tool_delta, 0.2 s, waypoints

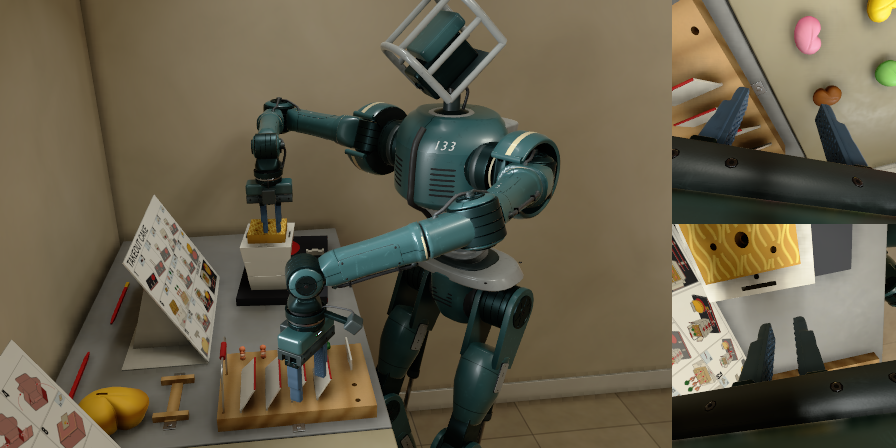R -172 613 1466, 0 100 0, 100 0 5, 21. L -63 685 930, 0 100 0, -50 0 -87, 68. Base. Camera 836, -1 38 92, 100 2 0

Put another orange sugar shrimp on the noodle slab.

R447496517500499498500 L500500500 B500500500
